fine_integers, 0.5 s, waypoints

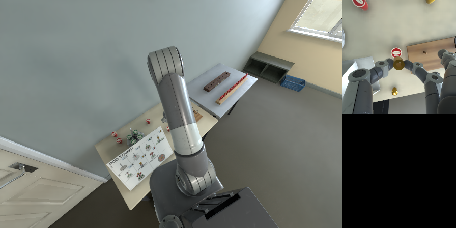R 543 -99 1010, 22 -3 -98, 10 -99 5, 19, tips 0 -23 175, 30 94 176, 0 19 177, -30 95 176. Base. Camera 9 125 1818, 57 -26 -78, -41 -91 0
54329,-9934,100981,30795,1640,3341,1917,0,-2325,17536,3034,9395,17598,0,1922,17713,-3034,9488,17634,0,0,0

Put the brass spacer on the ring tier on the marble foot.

56053,9118,106454,30796,1776,3343,471,0,-1143,17138,3034,9403,17591,0,140,17024,-3034,9476,17643,-6,0,-2
